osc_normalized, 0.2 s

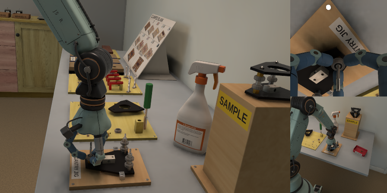R 367 -186 23, 0 1 -100, -15 99 1, 20, tips 0 -19 132, 15 8 133, -16 9 133. Base. Camera 204 -803 440, 41 84 -34, 91 -40 10

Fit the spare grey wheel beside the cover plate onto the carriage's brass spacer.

[0.000, 0.000, 0.000, 0.000, 0.000, 0.000, 0.61, 0.000, -0.015, 0.002, 0.014, 0.007, 0.001, -0.014, 0.008, 0.002, 0.000, 0.000, 0.000]
